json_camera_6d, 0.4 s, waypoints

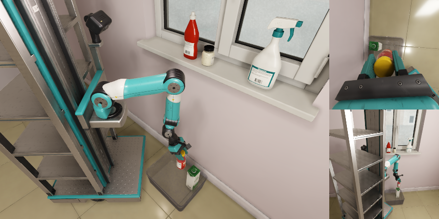R 106 268 1094, 45 80 39, -52 59 -62, 40. Camera 1452, -3 -74 -67
{"arm": {"position": [0.106, 0.268, 1.094], "rotation": [0.727, -0.081, -0.682, -0.516, 0.591, -0.620], "gripper": 0.040}}

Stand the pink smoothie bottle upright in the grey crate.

{"arm": {"position": [0.111, 0.404, 1.161], "rotation": [0.637, 0.007, -0.770, -0.660, 0.520, -0.542], "gripper": 0.037}}
